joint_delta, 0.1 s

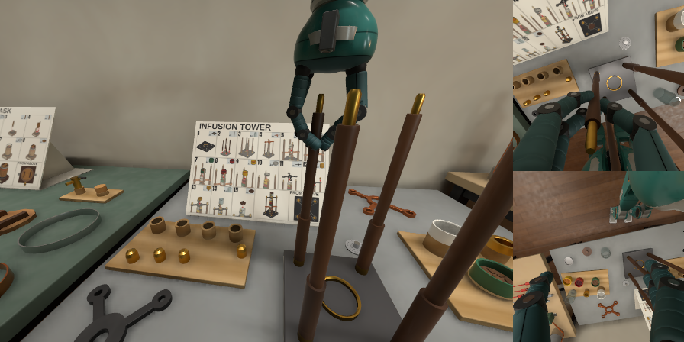R joints 20 124 19 127 -45 92 137, 249 -302 1165, 0 -1 -100, 0 100 -1, 126, tips 0 -75 146, 12 74 147, -12 74 147. L joints 104 35 -77 86 -80 89 -30, 459 3 1019, 0 0 -100, -22 -97 1, 0, tips 0 8 144, 12 -15 147, -12 -2 144. Torso joints 482. Base. Head 15 23. Camera 197 25 1074, 89 24 -39, 27 -96 0

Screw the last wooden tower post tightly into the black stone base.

R498500499499499499499500t500500500i500500500m500500500 L491497515498491513261500t500479487i500525488m500508496 B500500500 E500500
